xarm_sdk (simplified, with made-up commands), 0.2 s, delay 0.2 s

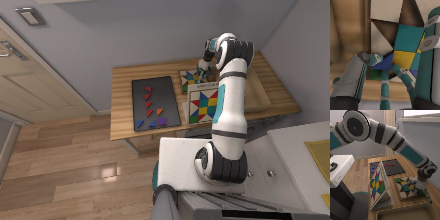R 731 -71 35, 0 0 -100, 64 77 -1, 26, tips 0 -21 147, 110 -36 132, 13 17 147, -12 17 147, -109 -36 133. Base. Camera 7 188 818, 46 2 -89, 4 -100 0
arm.set_servo_cartesian([730.6, -70.6, 35.1, -179.7, -0.1, 140.1])
arm.set_gripper_position(142)
arm.move_thumb(0.0, -21.1, 147.2)
arm.move_index(109.7, -35.9, 132.1)
arm.move_middle(12.9, 16.9, 146.8)
arm.move_ring(-12.2, 17.3, 146.8)
arm.move_little(-109.3, -35.6, 132.5)
base.move(0.0, 0.0, 0.0)

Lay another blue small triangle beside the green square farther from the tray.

arm.set_servo_cartesian([730.5, -70.2, 34.2, -179.9, 0.3, 140.1])
arm.set_gripper_position(165)
arm.move_thumb(0.0, -22.9, 147.0)
arm.move_index(109.9, -36.0, 132.0)
arm.move_middle(13.9, 18.1, 146.7)
arm.move_ring(-13.5, 18.8, 146.8)
arm.move_little(-109.3, -35.7, 132.7)
